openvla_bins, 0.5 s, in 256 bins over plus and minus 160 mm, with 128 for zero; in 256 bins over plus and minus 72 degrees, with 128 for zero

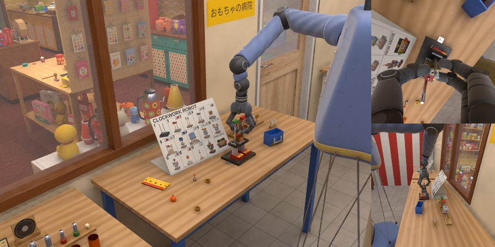R 288 43 1901, 5 90 44, 92 13 -37, 13, tips 0 -17 159, 15 21 166, -15 15 160. Base. Camera 1000, -5 -91 -42

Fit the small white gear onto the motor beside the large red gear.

129 135 132 128 128 128 18 128 128 128 128 128 128 128 128 128 128 128 128
